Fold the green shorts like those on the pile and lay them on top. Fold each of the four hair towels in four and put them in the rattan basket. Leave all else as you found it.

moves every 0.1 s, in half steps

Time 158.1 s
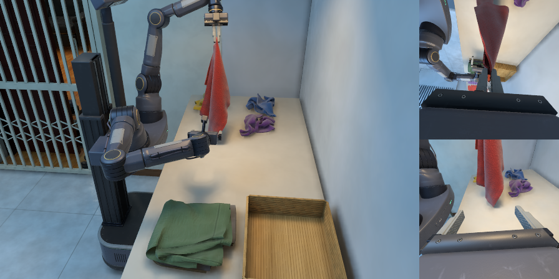C532 R495696582510531595599500490110e414685505 L507619662503584446600500505007e434601703

R498500504 L513468541492474499500
R494498515500502500500 L510476533494474499500
R489498527502504500496 L509486525496472498500
R488498534502506500500 L506492521498470498500
R488500536502506500494 L506494521498470498500
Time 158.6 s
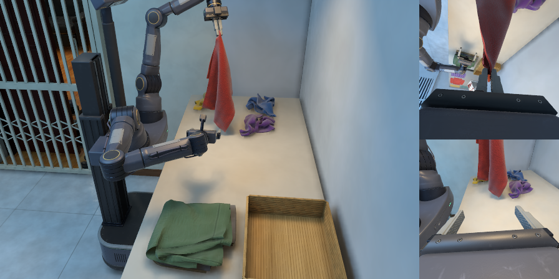C532 R494696586512530595599500487110e413685505 L511614669517581444596500529007e430601707

R488500534 L506494521498472498500
R489500531500504498500 L506494521498472498500
R490500533500506498500 L506494521498470496500
R488500534500506500496 L505494524498470496500
R488500534502504500500 L505492524498472498500
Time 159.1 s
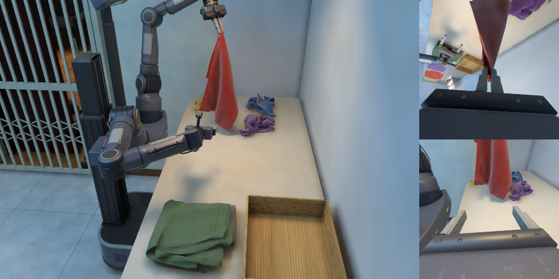C532 R491697594516530594599500483100e412684505 L513613674533580449585499553007e424602712

R488500534502504500500 L507492523498472498500
R488500534502504500500 L506494521500470498500
R487498532500504500496 L505494524498470498500
R488498534500504500500e504500502 L505494524498472498500
R488500534500506500500 L507492523498472498500
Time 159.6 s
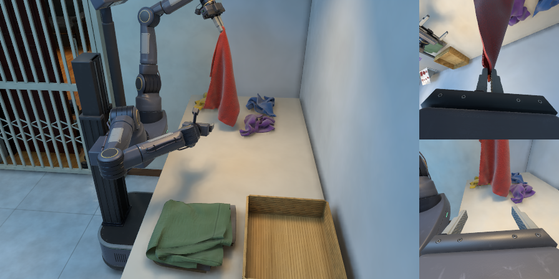C532 R489697603520529594598500479096e412683505 L515612680545579458569499573007e420603716

R488500534502506500500 L507492523498470498500
R487500532502506500496 L505494524498470498500
R488500534 L503494524498472498500
R489500531500504498500 L502494522500474498500
R492498521 L502496516500482498500
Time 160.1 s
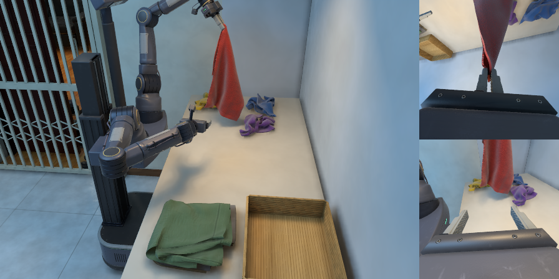C532 R486697611524528593597500475092e413682505 L517610686556577470548499588007e418604719

hold
hold
hold
hold
hold
